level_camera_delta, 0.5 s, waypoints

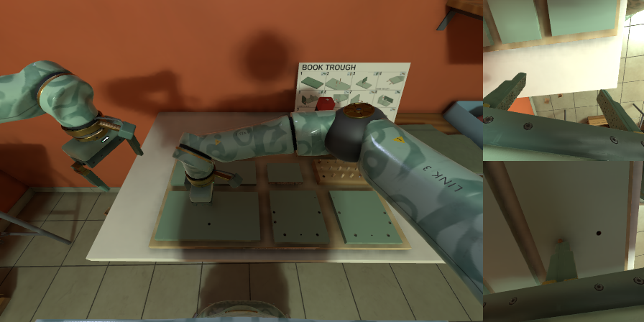R -95 486 258, 0 100 1, 0 1 -100, 0. L -306 369 288, 1 100 0, -35 1 -94, 110. Base. Head 0 50. Camera 554, 0 77 64, 100 0 0

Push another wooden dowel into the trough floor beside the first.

R540474509500500500517 L500500501 B501500500
